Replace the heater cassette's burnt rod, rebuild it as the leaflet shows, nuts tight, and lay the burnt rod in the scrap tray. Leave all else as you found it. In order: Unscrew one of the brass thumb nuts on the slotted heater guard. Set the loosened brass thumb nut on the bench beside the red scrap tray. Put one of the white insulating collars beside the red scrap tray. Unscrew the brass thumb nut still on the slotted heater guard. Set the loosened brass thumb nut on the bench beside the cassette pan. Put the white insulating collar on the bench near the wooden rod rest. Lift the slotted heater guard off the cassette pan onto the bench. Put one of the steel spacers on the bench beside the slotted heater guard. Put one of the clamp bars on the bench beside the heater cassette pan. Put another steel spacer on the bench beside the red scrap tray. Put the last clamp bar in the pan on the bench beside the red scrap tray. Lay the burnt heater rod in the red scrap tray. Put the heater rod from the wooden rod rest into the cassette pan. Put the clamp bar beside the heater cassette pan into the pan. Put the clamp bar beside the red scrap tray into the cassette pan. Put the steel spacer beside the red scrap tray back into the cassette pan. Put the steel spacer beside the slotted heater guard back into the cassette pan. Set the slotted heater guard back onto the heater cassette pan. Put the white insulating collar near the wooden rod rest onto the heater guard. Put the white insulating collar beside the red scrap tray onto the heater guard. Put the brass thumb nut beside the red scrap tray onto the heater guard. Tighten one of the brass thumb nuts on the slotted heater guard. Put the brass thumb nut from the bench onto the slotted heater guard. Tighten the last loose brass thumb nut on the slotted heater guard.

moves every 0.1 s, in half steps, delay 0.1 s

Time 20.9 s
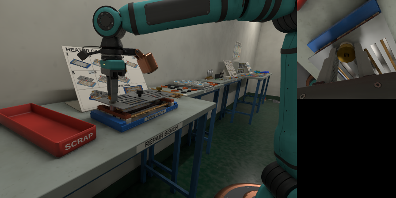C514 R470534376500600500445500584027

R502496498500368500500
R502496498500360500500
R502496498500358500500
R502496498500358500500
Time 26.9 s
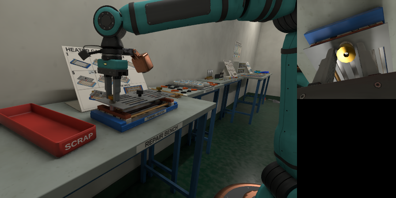C514 R470534376499600500435499576036

hold
hold
R502498498500502500500
hold
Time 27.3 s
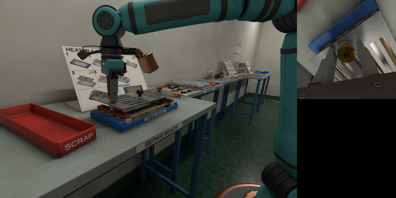C514 R470534376500600500453500588036

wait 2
R502496500500478500464
R502496500500452500500
R502496498500414500500
R502496498500386500500
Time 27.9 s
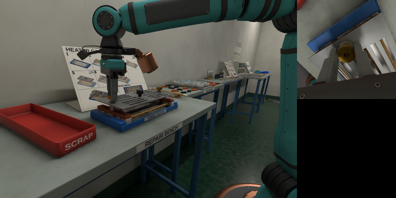C514 R470534376500600500445500583027

R502496498500368500500
R502496498500360500500
R502496498500360500500
R502496498498358500500
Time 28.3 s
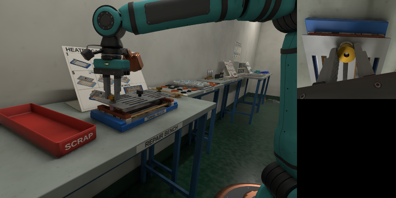C514 R470534376500600500405500530027

R502496498498358500500
R502496500500358500500
R502496500500358500500
R502496500500358500500
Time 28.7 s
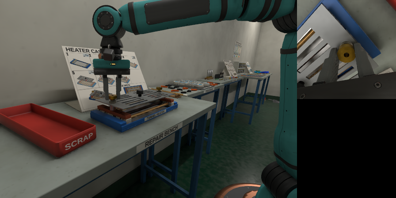C514 R470534376500600500412500453027

R502496498500358500500
R502496498500358500500
R502496498500358500500
R502496498500358500500
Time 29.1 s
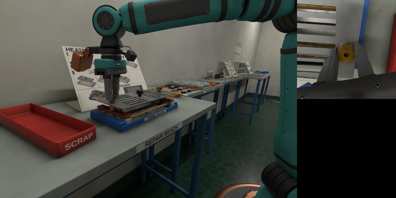C514 R470534376500600500473500404027

R502496498498358500500
R502496498498358500500
R502494500500358500500
R502494500500358500500
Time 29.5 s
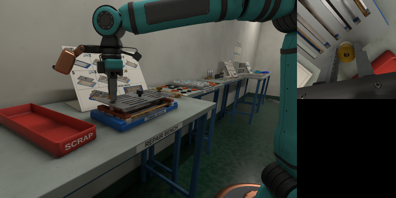C514 R470534376500600500550500413027

R502494498500358500500
R502494498500358498500
R502494498500358498500
R502494498500358498500
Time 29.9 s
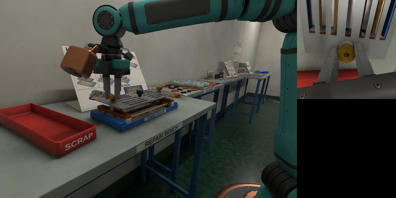C514 R470534376500600500597500476027

R502494498500358498500
R502494498500358498500
R502494498500356498500
R502494500500358500500
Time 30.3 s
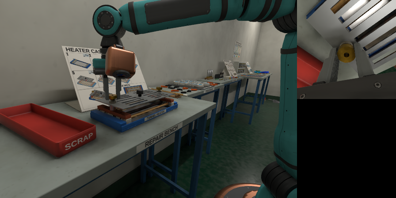C514 R470534376500600500585500553027

R502494500500386500500
R502494500500428500500
hold
hold
